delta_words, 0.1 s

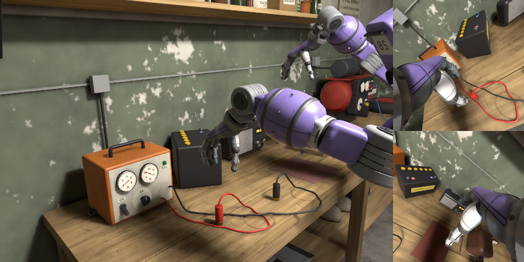R 380 100 1118, 0 100 0, -67 0 74, 96, tips 15 -12 123, 21 106 124, 4 106 125, -13 107 122. L 64 303 768, 0 100 0, 67 0 -74, 60, tips 15 -9 124, 21 -84 126, 4 -84 125, -12 -85 122. Camera 497, -1 26 97, 100 4 0

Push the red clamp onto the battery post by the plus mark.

R right 0 L left 10 down 43 tipaway 0 open 1t500500500i500500500m500500500r500500500
